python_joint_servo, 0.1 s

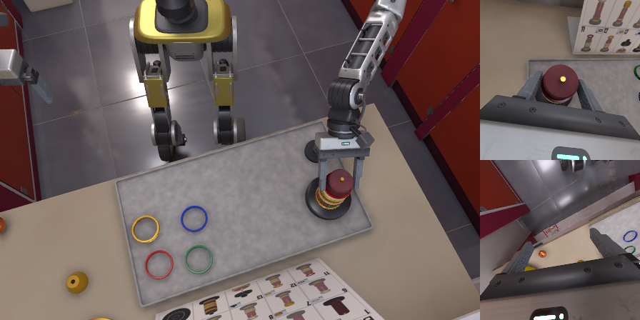R joints -14 131 21 116 -53 76 -146, 361 -299 1091, 0 0 -100, 0 100 0, 110. L joints 78 80 -91 110 49 -43 -130, 520 386 943, 71 2 -71, 2 -100 0, 67. Torso joints 416. Base. Camera 794 137 1738, -39 2 -92, 4 100 1
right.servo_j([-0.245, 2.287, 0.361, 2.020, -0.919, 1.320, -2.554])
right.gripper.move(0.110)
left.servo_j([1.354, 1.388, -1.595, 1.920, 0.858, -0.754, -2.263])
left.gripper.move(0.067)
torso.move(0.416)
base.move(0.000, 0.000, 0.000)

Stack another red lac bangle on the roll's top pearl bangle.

right.servo_j([-0.246, 2.288, 0.362, 2.020, -0.919, 1.320, -2.554])
left.servo_j([1.345, 1.384, -1.598, 1.914, 0.848, -0.744, -2.255])
left.gripper.move(0.062)
